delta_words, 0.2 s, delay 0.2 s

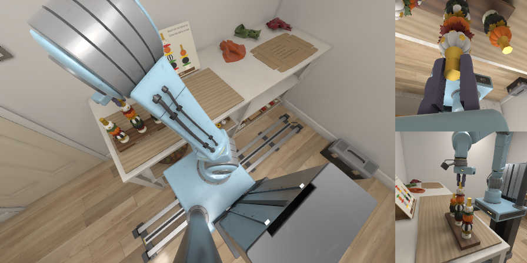R -313 422 368, 1 100 0, 36 0 93, 18. Camera 701, 0 89 46, 100 0 0

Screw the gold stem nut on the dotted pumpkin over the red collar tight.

R left 1 away 1 ccw 2 open 10
